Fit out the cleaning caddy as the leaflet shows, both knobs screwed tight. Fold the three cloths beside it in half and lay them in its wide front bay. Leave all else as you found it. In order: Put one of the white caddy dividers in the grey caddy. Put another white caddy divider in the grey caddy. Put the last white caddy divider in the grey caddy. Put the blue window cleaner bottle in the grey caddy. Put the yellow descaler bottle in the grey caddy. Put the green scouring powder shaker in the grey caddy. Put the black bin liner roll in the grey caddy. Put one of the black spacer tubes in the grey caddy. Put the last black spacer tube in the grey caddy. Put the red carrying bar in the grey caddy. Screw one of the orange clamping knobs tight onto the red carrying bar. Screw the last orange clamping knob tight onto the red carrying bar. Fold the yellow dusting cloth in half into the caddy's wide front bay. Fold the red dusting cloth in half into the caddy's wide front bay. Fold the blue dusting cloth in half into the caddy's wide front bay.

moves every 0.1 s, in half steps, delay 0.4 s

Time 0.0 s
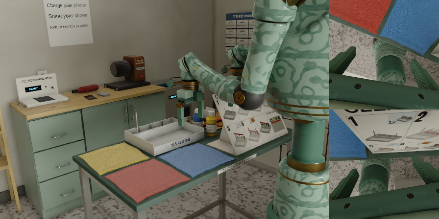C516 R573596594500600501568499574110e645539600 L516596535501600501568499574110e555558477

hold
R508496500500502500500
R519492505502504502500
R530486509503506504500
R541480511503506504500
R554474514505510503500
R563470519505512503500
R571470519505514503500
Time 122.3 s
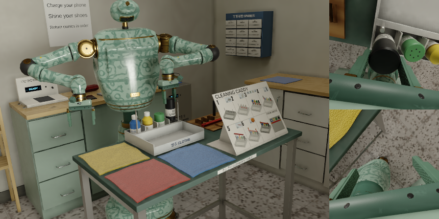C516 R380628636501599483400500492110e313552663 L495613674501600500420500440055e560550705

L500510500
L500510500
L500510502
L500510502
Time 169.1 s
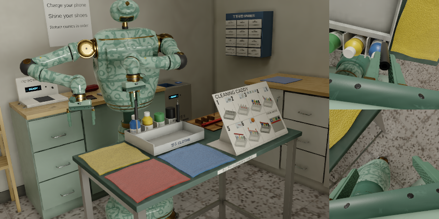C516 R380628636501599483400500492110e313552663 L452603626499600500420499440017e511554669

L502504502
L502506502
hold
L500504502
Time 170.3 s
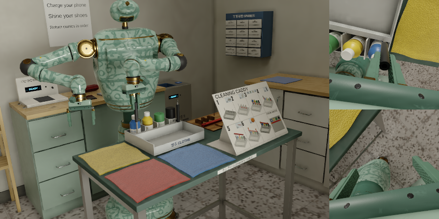C516 R380628636501599483400500492110e313552663 L452606626500600500420499440017e511556669

L502502502
L502502502
L502504502
L502504502
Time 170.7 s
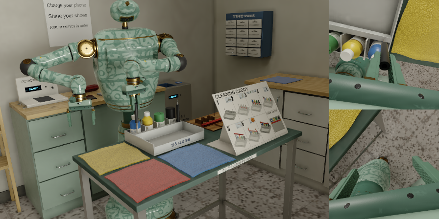C516 R380628636501599483400500492110e313552663 L452607626500600500420500440017e510556669

L502504502
L500504502
hold
L502502502
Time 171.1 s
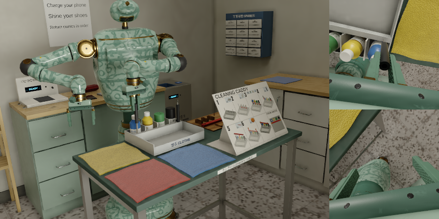C516 R380628636501599483400500492110e313552663 L452608626500600500420499440017e511557669

L502502502
L502504502
L502504502
L502504502
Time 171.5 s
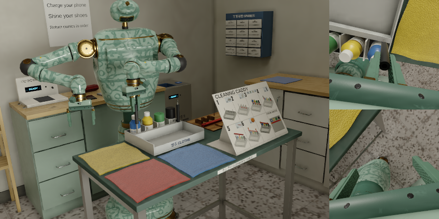C516 R380628636501599483400500492110e313552663 L452609626500600500420500440017e510557669

L502504502
L502506502
hold
L502504502
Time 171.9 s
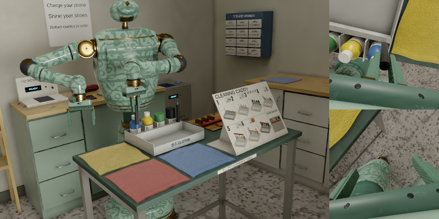C516 R380628636501599483400500492110e313552663 L452610626500600500420499440017e510558670

hold
L502504502
hold
L502502502
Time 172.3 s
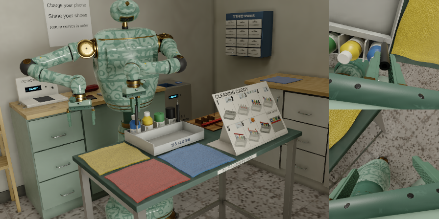C516 R380628636501599483400500492110e313552663 L452611626500600500420500440017e510558670

L502502502
hold
L502504502
hold
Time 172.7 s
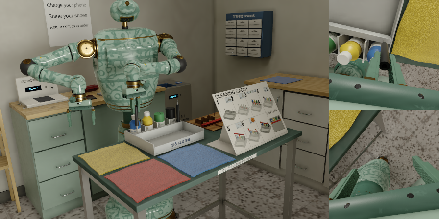C516 R380628636501599483400500492110e313552663 L452611626500600500420500440017e510559670

hold
L502502502
L502504502
hold
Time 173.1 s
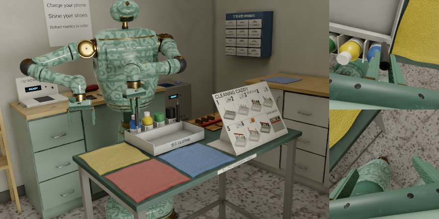C516 R380628636501599483400500492110e313552663 L452612626500600500420500440017e510559670

L502502502
L502502502
L502504502
hold
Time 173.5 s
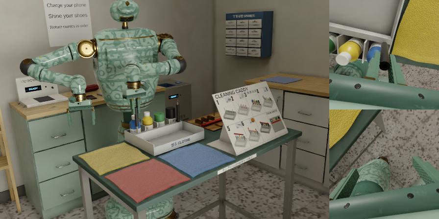C516 R380628636501599483400500492110e313552663 L452612626500600500420500440017e510559670

L502502502
L502502502
L502504502
L502504502
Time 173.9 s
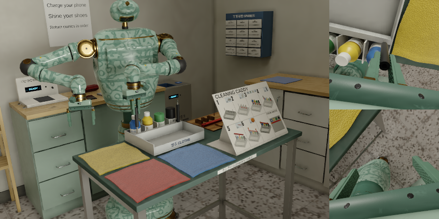C516 R380628636501599483400500492110e313552663 L452613626500600500420500440017e510560670

hold
hold
hold
hold
hold
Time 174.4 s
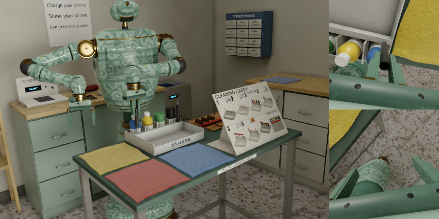C516 R380628636501599483400500492110e313552663 L452614626500600500420500440017e510560670

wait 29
L502500502
L502502502
L502506502
L502510502
L502510502
L502512502
L502512502
L502512502
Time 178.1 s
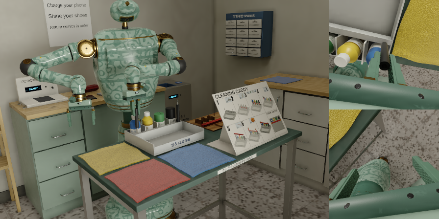C516 R380628636501599483400500492110e313552663 L452614626500600500420500440017e510561670

L502512502
L502512502
L502512502
L502512502
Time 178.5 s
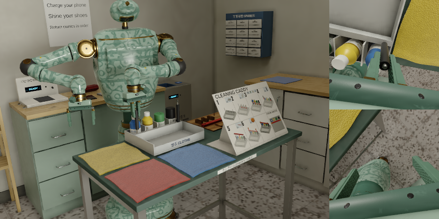C516 R380628636501599483400500492110e313552663 L452617626500600500420500440017e509562671

L502512502
L502512502
L502512502
L502512502
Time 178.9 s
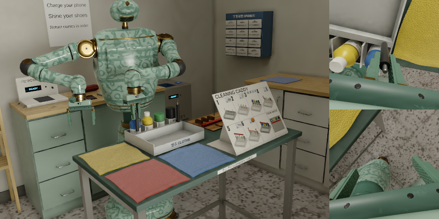C516 R380628636501599483400500492110e313552663 L452619626500600500420500440017e509563671

L502512502
L502510502
L502500502
hold
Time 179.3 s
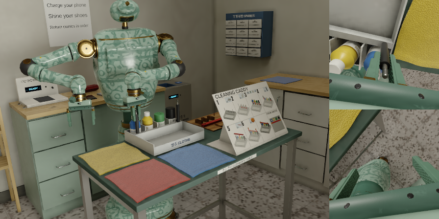C516 R380628636501599483400500492110e313552663 L452622626500600500420500440017e509565672

hold
hold
hold
hold
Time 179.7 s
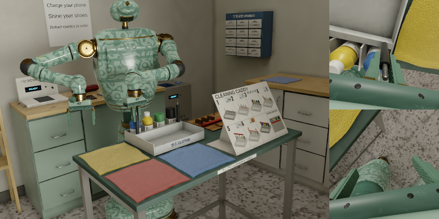C516 R380628636501599483400500492110e313552663 L452622626500600500420500440017e508565672

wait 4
L500500500500500500523
hold
hold
L500498502
hold
hold
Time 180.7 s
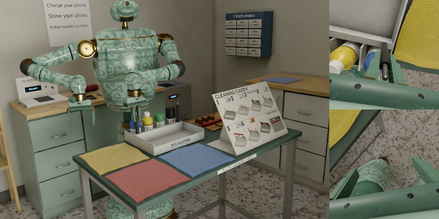C516 R380628636501599483400500492110e313552663 L452622626500600500420500440019e508565672

hold
L500486500
L500470500
L500454502
L500444502
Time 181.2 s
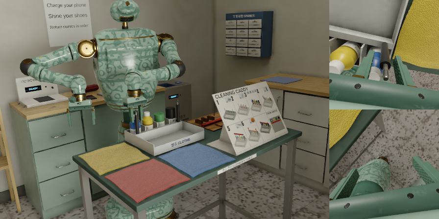C516 R380628636501599483400500492110e313552663 L452622626500600500420500440040e509565672

L500440500
L500446500
L500452500
L502460502
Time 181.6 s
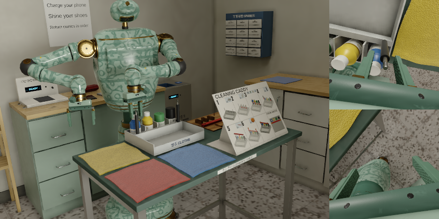C516 R380628636501599483400500492110e313552663 L452615626500600500420499440040e510562671

L507468503
L511478506502502500500
L520484508502508500500
L529490513500512500500
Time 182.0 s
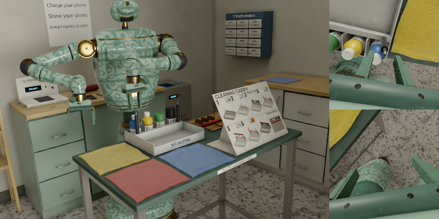C516 R380628636501599483400500492110e313552663 L452604626500600500420500440040e511554669

L540494517500514500500e539508515
L549498521500518500500e546512520
L562500527502522498500e556512526
L573500531502524498500
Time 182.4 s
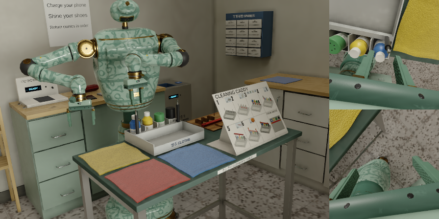C516 R380628636501599483400500492110e313552663 L455600627500600500418500443040e514551668

L580500534502528500500
L584500535500530500500
L586500535500530500500
L586500535502528500500e563512555
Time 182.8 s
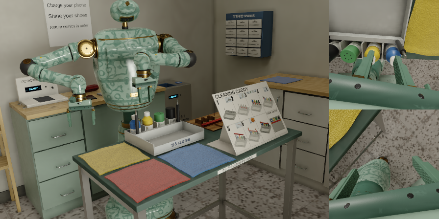C516 R380628636502599483400500492110e313552663 L467600632500600500411500455040e524552672

L584500537502528500500e557514556
L586500537502530498500e556512561
L586500537502530498500e553510563
L585500539502530500500
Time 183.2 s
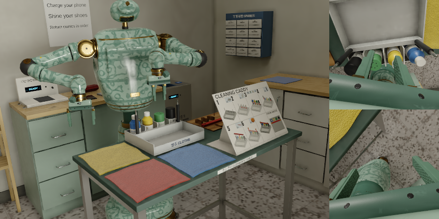C516 R380628636502599483400500492110e313552663 L484599638500600499403499475040e539554682

L583504543502530500500
L580506544502528498495
L578508548502530498500
L575510553502530500500e531510580
